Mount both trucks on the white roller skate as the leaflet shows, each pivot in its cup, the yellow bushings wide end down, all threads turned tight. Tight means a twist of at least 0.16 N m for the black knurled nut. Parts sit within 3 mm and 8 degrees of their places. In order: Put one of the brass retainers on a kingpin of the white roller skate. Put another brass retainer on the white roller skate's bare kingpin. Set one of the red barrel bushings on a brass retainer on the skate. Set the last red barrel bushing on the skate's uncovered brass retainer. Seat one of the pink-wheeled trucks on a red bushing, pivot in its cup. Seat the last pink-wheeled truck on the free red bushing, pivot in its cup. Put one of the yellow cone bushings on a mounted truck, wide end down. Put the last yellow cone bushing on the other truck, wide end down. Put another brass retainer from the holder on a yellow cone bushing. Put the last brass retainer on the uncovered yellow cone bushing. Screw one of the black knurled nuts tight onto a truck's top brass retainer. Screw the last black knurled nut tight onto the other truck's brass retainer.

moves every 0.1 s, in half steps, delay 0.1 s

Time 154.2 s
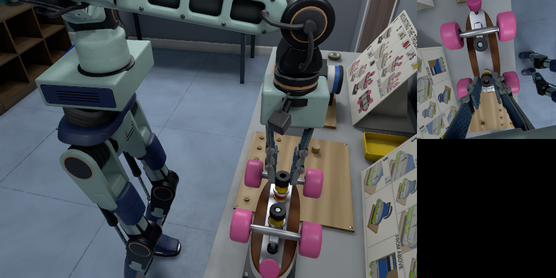C539 R531607358500600499407500536026e446522372

R500506500501612498500
R500506500500612500500
R501506498500610500500
R501506498500612500500
R501506498500610500500
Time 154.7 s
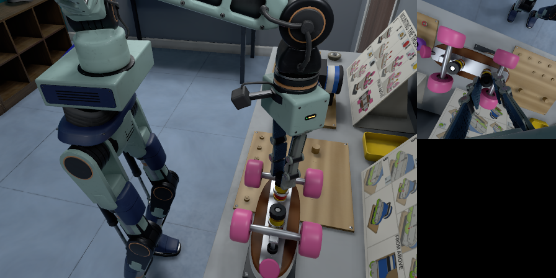C539 R531607358500600499475501597026e447516376

R501504498501612498500
R501504498501612498500
R501504498501610498500
R501504498500610500500e519474525
R501504498500610500500e514482518
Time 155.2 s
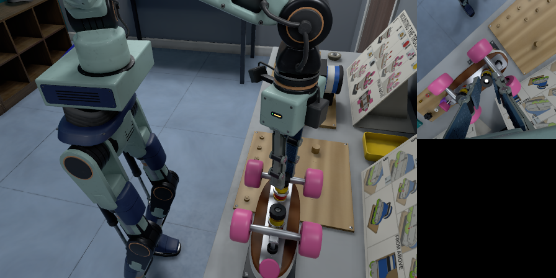C539 R531607358500600500571500570026e451509381

R501504498501612498500
R501504498501610498500e501498503
R501504498501612498500e496506494
R501504498501610498500e499502497
R501504498501610498500e498500499
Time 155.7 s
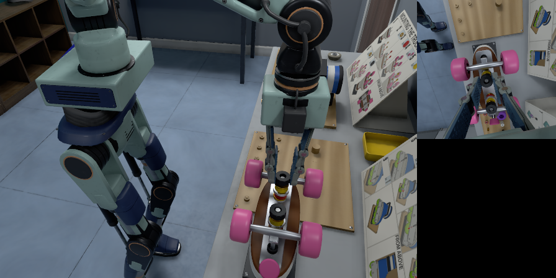C539 R531608358500600500593500464026e453507383

R501504498500610500500e499498502
R501504498500602500500e500500500
R501504498500586500500
R499504497500550500500
R501504498498518499510
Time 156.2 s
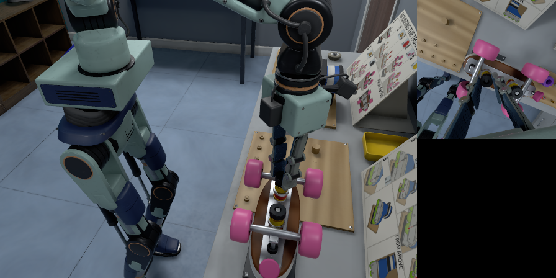C539 R531608358500600500534500406026e453506384

R501504498500504500509
hold
hold
R499498502498500499500
hold
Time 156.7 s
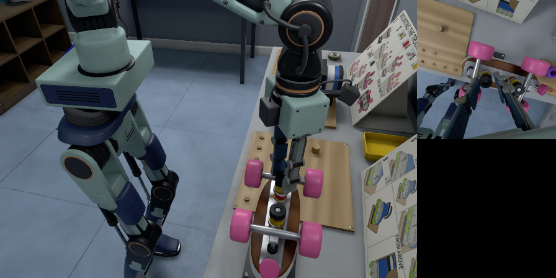C539 R531608357500600500526500403035e454506384

hold
hold
R500500500500464500500
R500500500500424500500
R498502499500404500500
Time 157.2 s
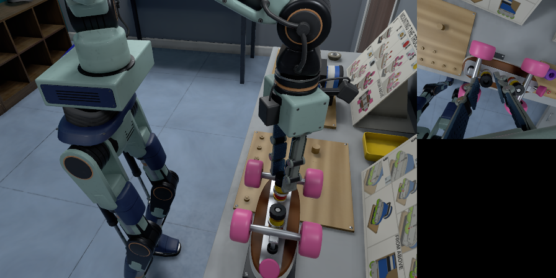C539 R531608358500600499536499407035e453506384

R498502499499394502500
R500500500499390502500
R500500500500392500500
R500500500500390500500
R500500500499392502500
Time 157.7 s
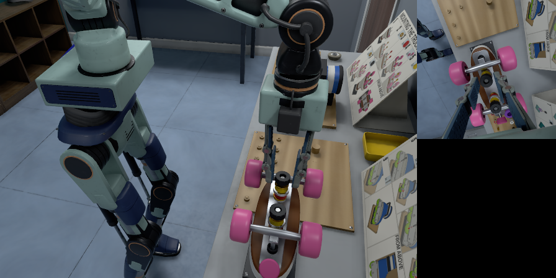C539 R531608358500600500598500480035e449513378

R500500500499390502500
R500500500500388500500
R500500500500390500500
R500500500499390502500
R500502500499392502500
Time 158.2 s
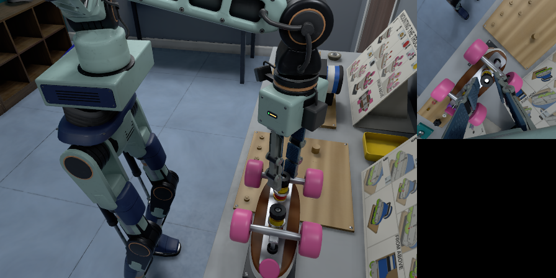C539 R530608358500600500567500575035e446520373

R500500500500392500500
R500500500500390500500
R500500500499390502500e495532487
R500500500499392502500
R500500500500392500500
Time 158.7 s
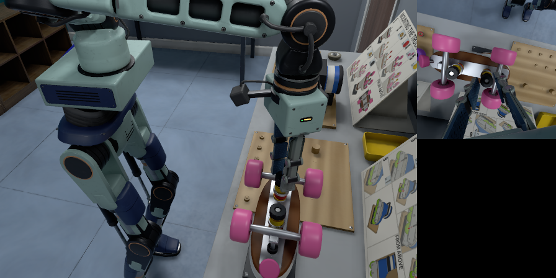C539 R531608358500600500459500591035e444529369

R500500500500392500500e500500500
R500500500498390499500
R502500501498390499500
R500500500499390502500e502498501
R500500500499390502500
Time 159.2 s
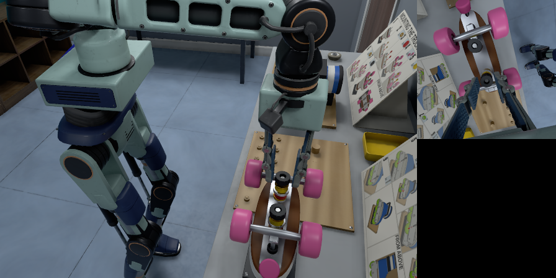C539 R531608357500600500401500511035e444530368

R502500501500392500500e500502500
R498500499500400500500e498492504
R500498500500414500500
R500498500500448500500
hold
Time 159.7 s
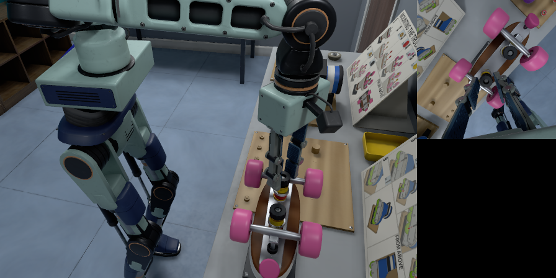C539 R531607358500600500430500429035e444530368

hold
hold
R500502500500500500465
hold
hold
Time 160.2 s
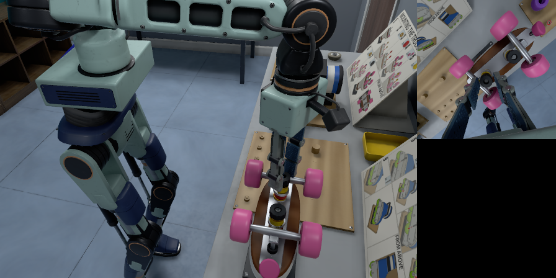C539 R531608358500600500432500426028e444531368

hold
hold
R500498500
hold
hold
R500498500498538499500
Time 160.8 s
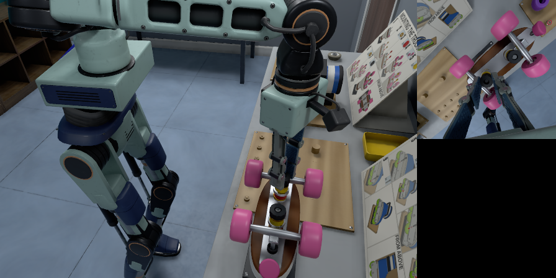C539 R531608358500600500432500427025e444531368

R500498500500576500500
R500498500500596500500
R500498500500604500500
R500498500500610500500
R500498500500608500500
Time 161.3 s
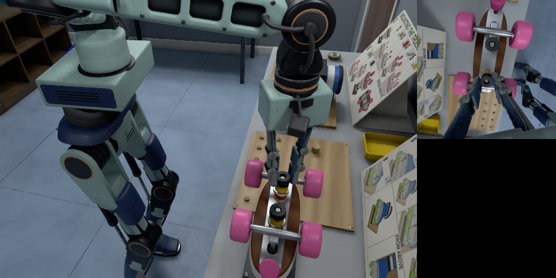C539 R531608358500600500400500497025e444526370

R500498500500608500500
R500498500500610500500
R500498500501610498500
R500498500501610498500
R500498500500608500500
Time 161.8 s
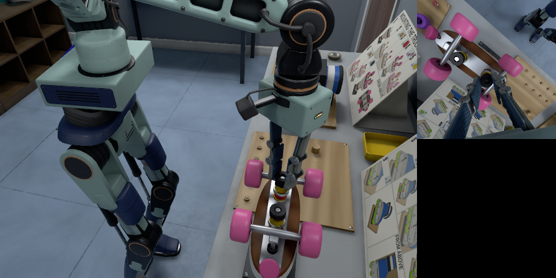C539 R531608358500600500456500590025e447517375

R501498498500608500500
R501498498500610500500
R501498498500610500500e517468524
R501498498500610500500
R501498498500610500500
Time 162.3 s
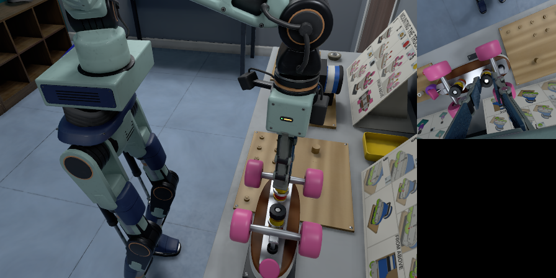C539 R531608358500600500546500589025e450511379

R501498498501610498500
R501498498501608498500e507488512
R501498498501610498500e503492508
R501498498499612497500e499496502
R501498498498612499500e495502496
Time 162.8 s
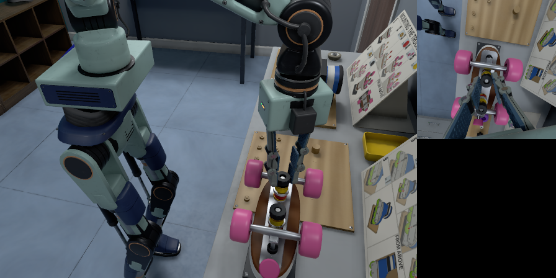C539 R531608358500600500600500505025e453507383

R501498498501610498500
R501498498501608498500e499498502
R501498498498608499500e496502498
R499498497498602499500
R499498497501588498500
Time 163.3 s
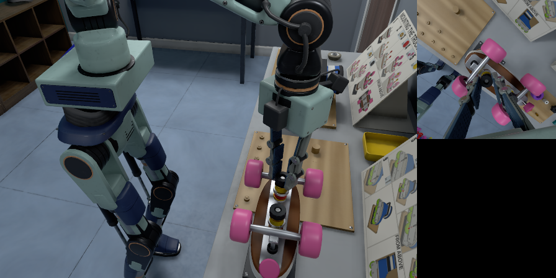C539 R531608358500600500548500412025e453506384

R501498498498552499500
R501498498498516499510
R501498498500502500500
hold
hold
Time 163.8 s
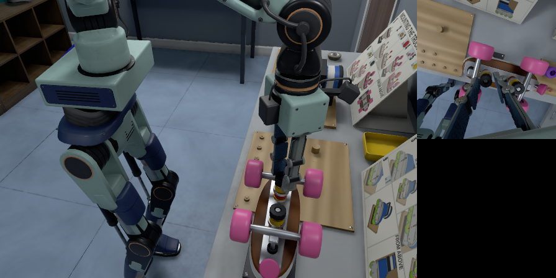C539 R531608357500600500526500403036e454505385

hold
hold
R497500501500462500500
R497500501500424500500
R500500500500404500500
R500502500499396502500
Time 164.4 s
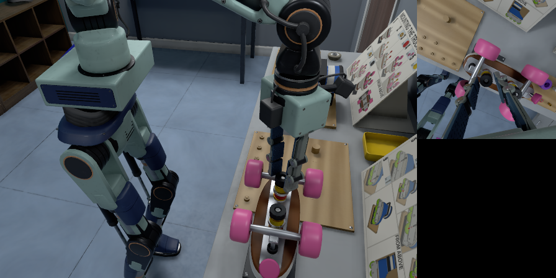C539 R530608358500600500559500420036e452508382

R500502500499390502500
R500500500500392500500
R500500500500390500500
R500500500500392500500
R502500501500390500500
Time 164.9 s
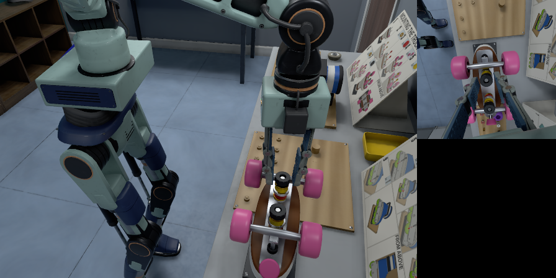C539 R531608357500600500600500500036e448513377

R500500500500392500500
R500502500499390502500
R499502502499392502500
R500500500500392500500
R498500499500390500500
